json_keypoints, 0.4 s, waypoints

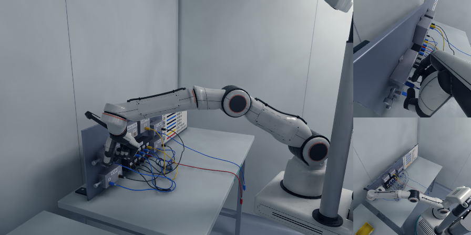R 694 448 993, 30 19 -94, 31 -95 -9, 9, tips 24 46 154, 25 89 157, 9 62 93, -14 60 82, -31 57 75. Base. Camera -176 1068 1471, 62 -74 -26, -76 -64 1
{"arm": {"points": [658.0, 425.7, 1105.0, 689.3, 461.4, 993.9, 698.2, 434.4, 991.4], "thumb": [24.0, 45.7, 154.0], "index": [25.1, 88.5, 156.6], "middle": [8.7, 62.5, 93.3], "ring": [-14.3, 59.8, 82.1], "little": [-31.1, 57.0, 74.7]}, "base": [0.0, 0.0, 0.000]}

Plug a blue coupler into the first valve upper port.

{"arm": {"points": [634.4, 416.2, 1121.0, 665.2, 453.4, 1010.0, 675.3, 423.7, 1007.3], "thumb": [23.9, 42.7, 154.5], "index": [24.5, 90.7, 156.2], "middle": [8.7, 62.0, 104.3], "ring": [-14.3, 58.3, 90.6], "little": [-29.8, 55.1, 79.8]}, "base": [0.2, -0.4, 0.000]}
